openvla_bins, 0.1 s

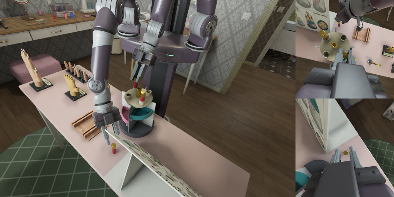R -140 163 580, 19 96 21, -87 26 -42, 31. L -52 -88 647, -38 90 20, -83 -42 37, 17. Base. Camera 618, 9 -75 -66

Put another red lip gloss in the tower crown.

128 128 128 128 128 128 83 128 130 130 128 128 128 0 128 128 128
